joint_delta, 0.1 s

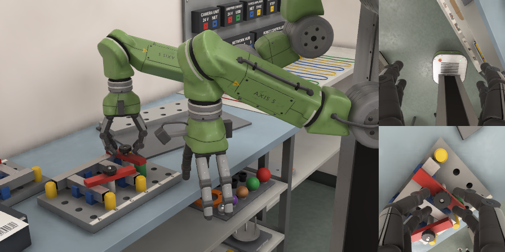R joints 12 -20 72 55 132 136 -53, 474 -266 93, 0 5 -100, -99 15 0, 38, tips 18 -27 147, 18 27 147, -18 26 146, -18 -27 147. L joints -17 -47 87 75 112 157 -141, 373 109 154, 0 0 -100, 0 -100 0, 126, tips 18 74 147, 18 -74 147, -18 -74 147, -18 74 147. Torso joints 788. Base. Camera 603 868 606, -24 -90 -38, -96 26 -2

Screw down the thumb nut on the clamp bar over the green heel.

R487489521480485478385501t500500500i500500500m500500500r500500499 B500500500
